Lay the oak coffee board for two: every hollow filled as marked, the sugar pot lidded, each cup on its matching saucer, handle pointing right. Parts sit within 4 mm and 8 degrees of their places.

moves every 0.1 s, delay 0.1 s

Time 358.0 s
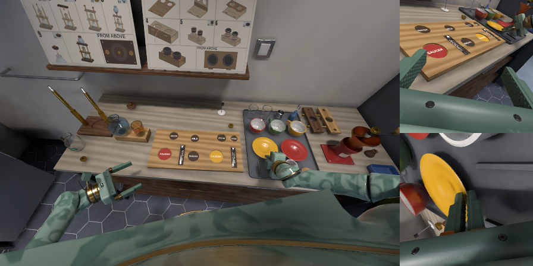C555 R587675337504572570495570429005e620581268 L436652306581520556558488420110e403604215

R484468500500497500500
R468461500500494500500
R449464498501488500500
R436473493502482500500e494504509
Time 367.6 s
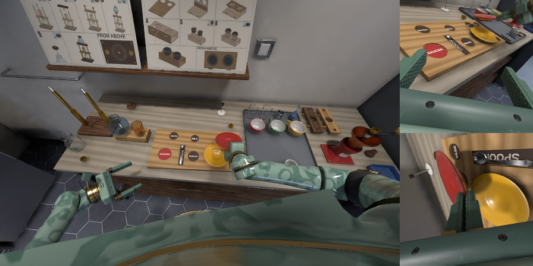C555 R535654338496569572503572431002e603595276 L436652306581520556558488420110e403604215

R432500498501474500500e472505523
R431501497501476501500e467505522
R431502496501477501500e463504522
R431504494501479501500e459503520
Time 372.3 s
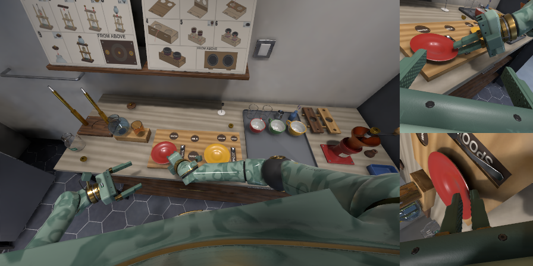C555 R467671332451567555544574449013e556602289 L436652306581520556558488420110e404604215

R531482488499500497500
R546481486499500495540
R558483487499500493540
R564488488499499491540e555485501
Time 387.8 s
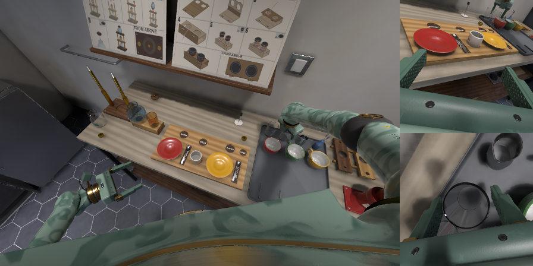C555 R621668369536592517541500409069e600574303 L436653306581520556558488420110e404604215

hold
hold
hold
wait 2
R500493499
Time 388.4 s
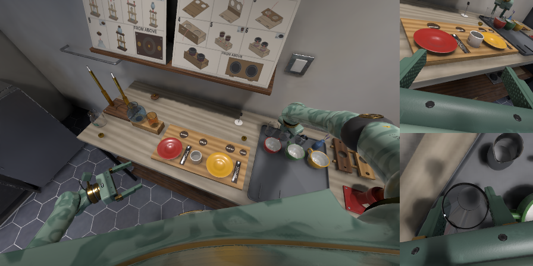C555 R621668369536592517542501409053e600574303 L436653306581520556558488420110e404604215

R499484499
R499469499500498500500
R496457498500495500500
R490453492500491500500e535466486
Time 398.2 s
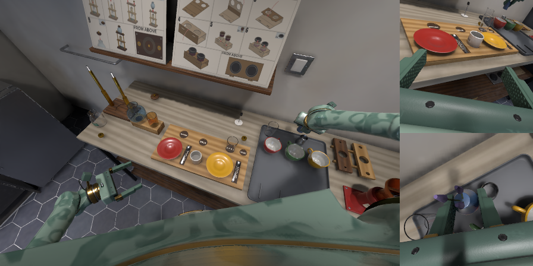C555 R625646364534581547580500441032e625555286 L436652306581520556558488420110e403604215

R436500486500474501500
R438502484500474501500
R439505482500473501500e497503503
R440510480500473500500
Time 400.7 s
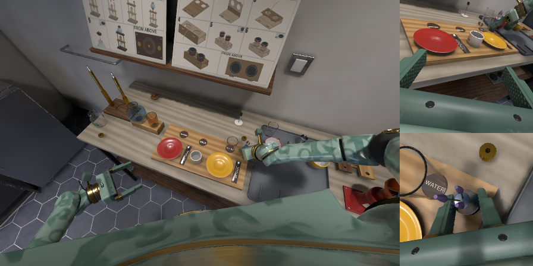C555 R558670346483581556596500529032e611574292 L436653306581520556558489420110e404604215

hold
hold
R500500500
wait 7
R500500500500500500515
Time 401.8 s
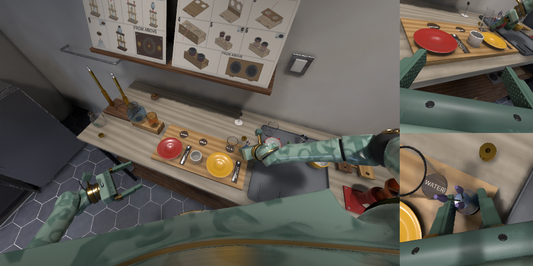C555 R558670346483581556596500529032e611574292 L436653306581520556558488420110e404604215

hold
hold
hold
R500498499
R501492495
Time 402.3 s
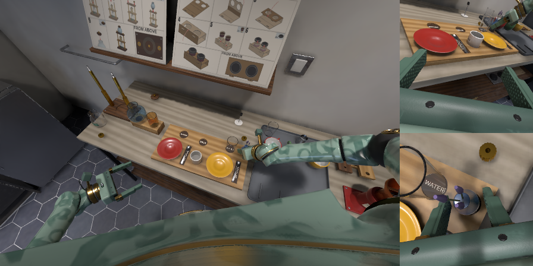C555 R558670346483581556596500529047e611574292 L436653306581520556558488420110e404604215

R504485490499501500500
R512477479498506499500
R523473472498511499511
R540475476497518499500
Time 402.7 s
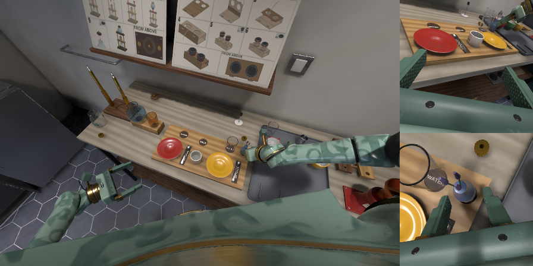C555 R563661338488583555598500521059e619568288 L436653306581520556558488420110e404604215

R554481487495523499500
R559486502494525500500
R558489514494525500500
R556490524494525500500
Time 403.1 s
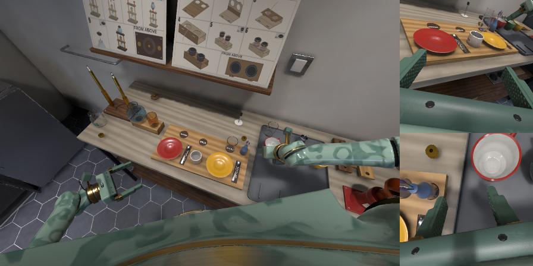C555 R586655338506586550599500487058e627559281 L436653306581520556558489420110e404604215

R554492529495523501500
R555495530495521501500
R557499528496519501500
R559503524497517501500
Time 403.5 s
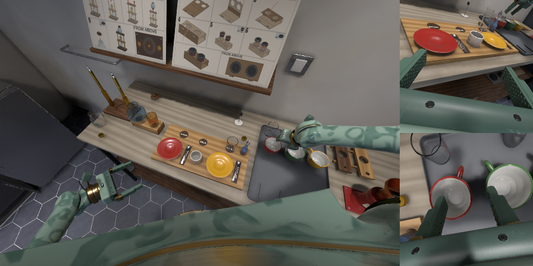C555 R609653349519590539590500457058e627556282 L436653306581520556558488420110e404604215

R558506519497514502500
R552508514498510501500
R544507511499507500500
R531506506500505500500
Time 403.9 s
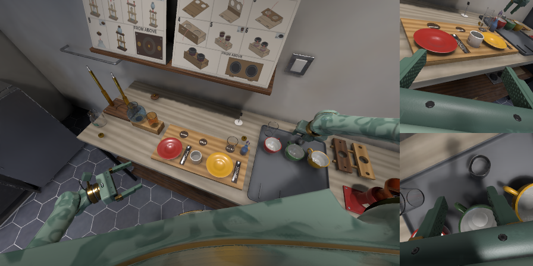C555 R628656355522592534583500444058e626557284 L436653306581520556558488420110e403604215

R519503503
R509501501e498499504
hold
hold
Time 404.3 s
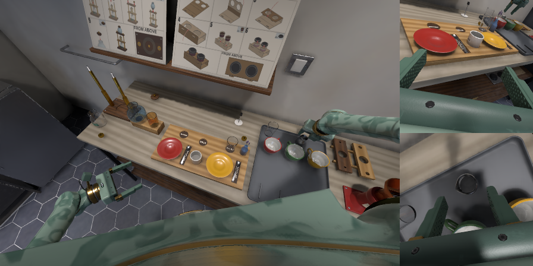C555 R636657357523592533581501442058e624558286 L436653306581520556558488420110e404604215

hold
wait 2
R501504501
R502510502499500500500
R504518504
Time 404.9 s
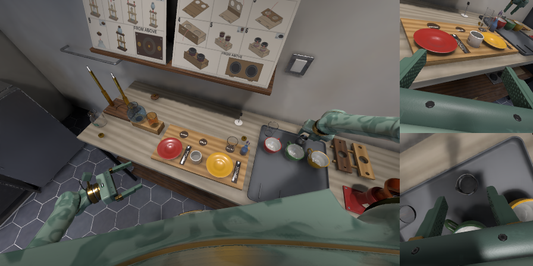C555 R636658357523592533581501442058e624558287 L436653306581520556558488420110e404604215

R506523505
R506525506
R505525506
R504521505
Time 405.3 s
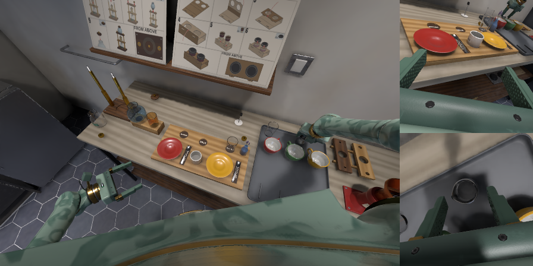C555 R638668359523592532581500442058e616568292 L436653306581520556558488420110e404604215

R503517504
R502511503
R501508502
R501503501
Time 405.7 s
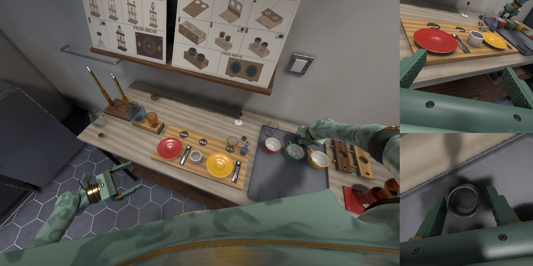C555 R639675361523592532581500442058e610574294 L436653306581520556558488420110e404604215

hold
hold
R500500500500501500475
hold
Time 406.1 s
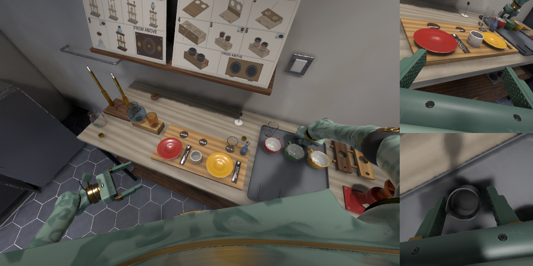C555 R639675361523592532581500442057e609576294 L436653306581520556558488420110e404604215

R500499500500500500500
hold
hold
R500500500500500500495
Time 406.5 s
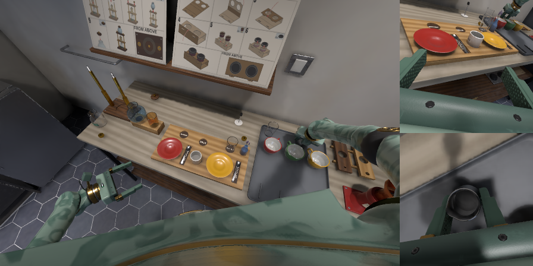C555 R639675361523592532581500441038e609575294 L436653306581520556558488420110e404604215

hold
hold
hold
R499494500
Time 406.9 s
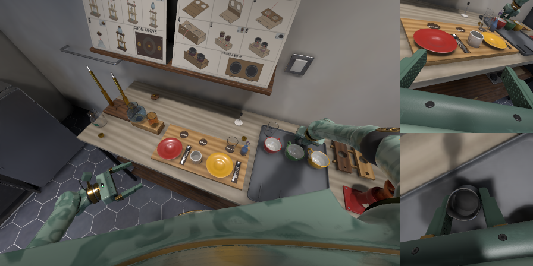C555 R640675361523592532581500441038e609576294 L436653306581520556558488420110e404604215

R498488501
R493475503
R486464505
R475458505
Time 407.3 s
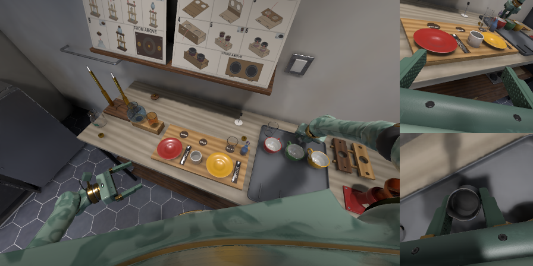C555 R636666362523592532581500441038e616567293 L436653306581520556558488420110e404604215

R466458502500499500500
R458461495
R455466488500499501500
R452470483500499501500
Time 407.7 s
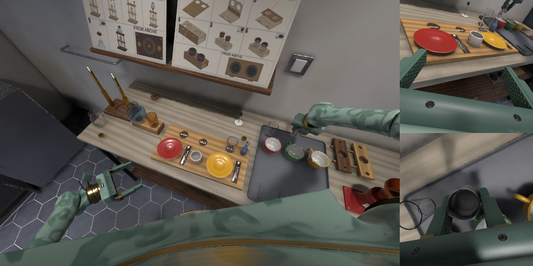C555 R623652362523592533581500442038e622558290 L436653306581520556558488420110e404604215

R450472480499498500500
R447475478e504490498
R444476479500498500500e499492505
R442480481e494499510
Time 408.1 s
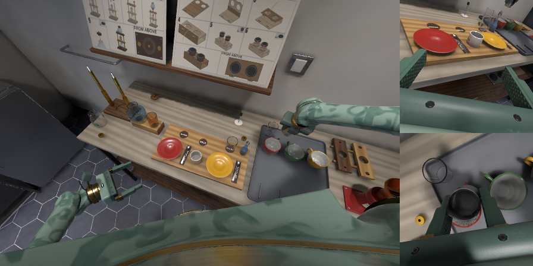C555 R602641354522592533583500444038e626552287 L436653306581520556558489420110e404604215

R439483484499498501500e488505516
R437488487499498500500e481509523
R436491490500498500500e474511529
R436494493500498500500
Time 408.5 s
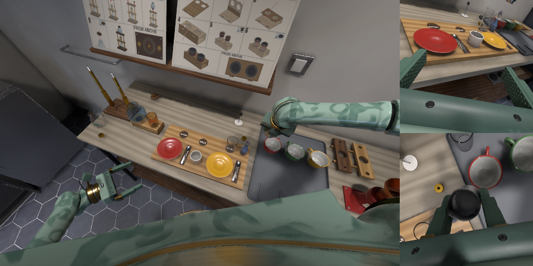C555 R573634347521592534584501446038e618554296 L436653306581520556558489420110e404604215

R436497495500498500500
R435500497500498500500
R436504499500498501500
R439510502500498501500
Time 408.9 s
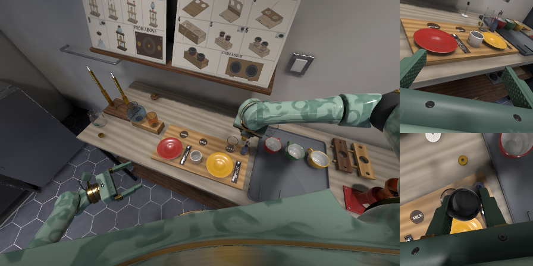C555 R549634346520592534585501448038e606559306 L436652306581520556558488420110e403604215

R441517505500498500500
R445525508500498500500
R450533511500498501500
R457540513501498501500
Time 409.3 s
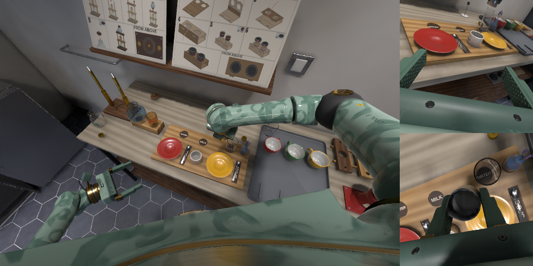C555 R523644350519592534587500450038e578569315 L436652306581520556558488420110e404604215

R465543515501498501500
R475541514
R483535513501498501500
R490526510
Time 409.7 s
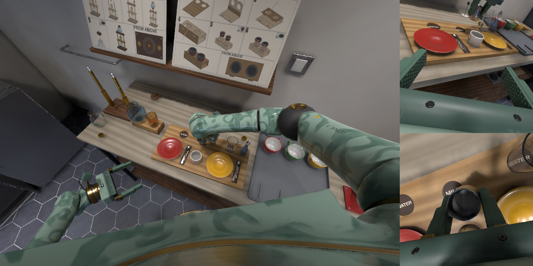C555 R512659355519592535587500451038e564577314 L436652306581520556558488420110e404604215

R495515506
R499507503
R501502501
hold
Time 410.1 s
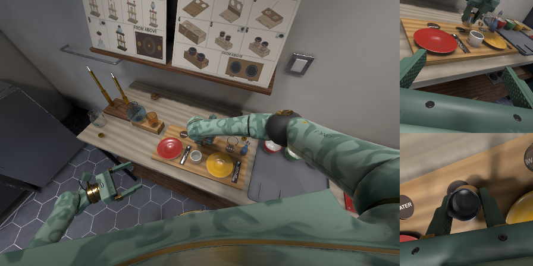C555 R510665357518592536588501453038e557580311 L436652306581520556558488420110e404604215

hold
R498501504
R496504508
R494509509
R494512509500500499500
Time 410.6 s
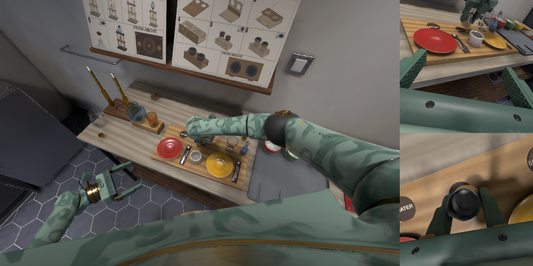C555 R509666359518592535588501453038e555580311 L436652306581520556558488420110e403604215

R496513506
R499512502500500500500
R500509500
R501505500
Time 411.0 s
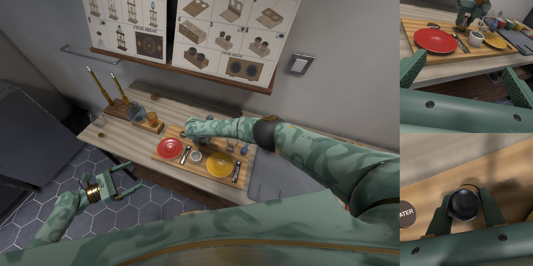C555 R508672361519592535588500452038e548583309 L436652306581520556558488420110e404604215

hold
hold
hold
R500500500500500500517
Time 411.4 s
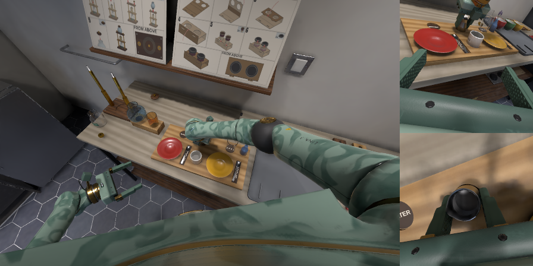C555 R508673361519592535588500453038e547583308 L436652306581520556558488420110e404604215

hold
hold
hold
R499496499
R499490497
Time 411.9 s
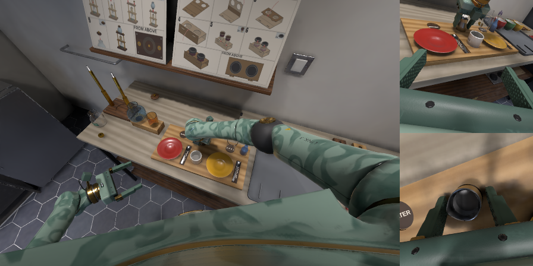C555 R507673361519592535588500453055e547583308 L436652306581520556558488420110e404604215

R498478496e513489510
R496464494501499500500e518482515
R504456498501498499514
R521457507502497499500
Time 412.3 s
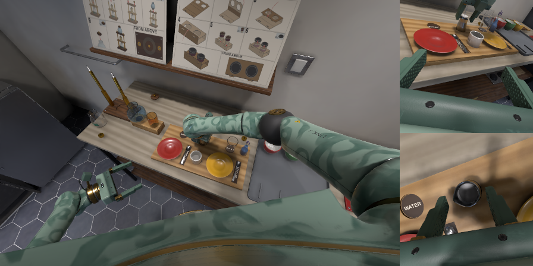C555 R507660359518591536589501454070e555577313 L436653306581520556558488420110e404604215

R538464517502497498500
R551476523503496498500
R558486520503496498500
R561492510503495498500
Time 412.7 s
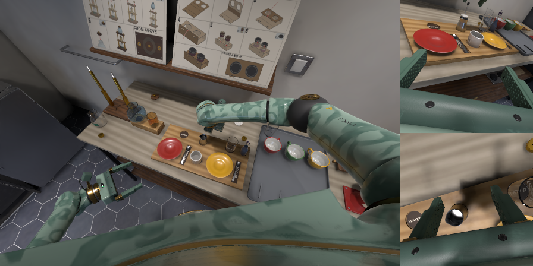C555 R522649366518589541591501458069e569571316 L436653306581520556558488420110e404604215

R561496499504495498500
R560501488504495499500
R559504482504495499500
R559505480504496499500
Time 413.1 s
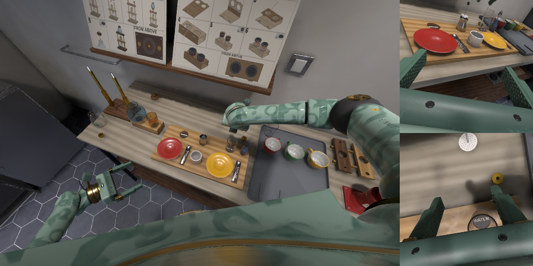C555 R548648365517587547594501465069e592567311 L436653306581520556558488420110e404604215

R559506486503496499500
R561506495503496498500e537486476
R561506506503496498500
R560504515503496499500
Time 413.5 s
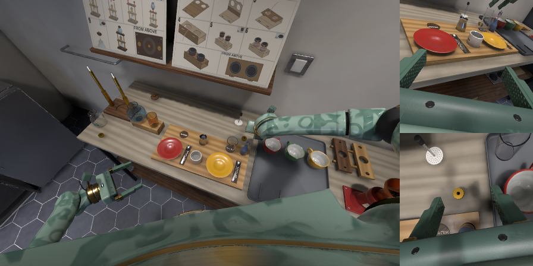C555 R572650360515584552596500471069e611563300 L436653306581520556558489420110e404604216

R555503520503496500500
R549502522502497500500
R538502519502498499500
R523501514
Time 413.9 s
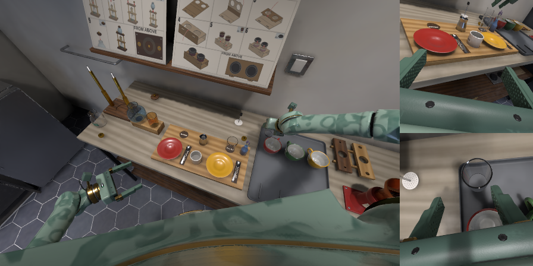C555 R594652368513582556597501476069e618559295 L436653306581520556558489420110e403604215

R512500507
R504499503
hold
hold
